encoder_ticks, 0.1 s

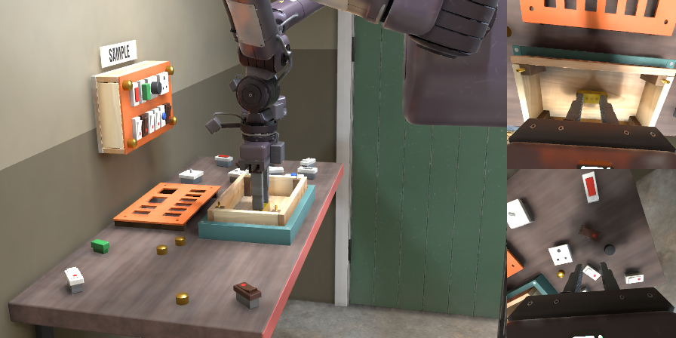R joints 112 51 -127 108 -67 7 -12, 454 -259 62, 0 0 -100, -40 -92 0, 33. L joints 109 7 -124 106 -55 10 6, 396 5 35, 0 0 -100, 0 -100 0, 30. Torso joints 750. Base. Camera 98 1119 432, 26 -93 -28, -96 -26 -3
3323,2623,598,3275,1291,2129,1907,33,3283,2128,639,3250,1422,2157,2118,30,750,0,0,2048

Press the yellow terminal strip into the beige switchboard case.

3321,2619,598,3266,1292,2134,1903,33,3263,2120,625,3232,1433,2146,2109,30,749,0,0,2048
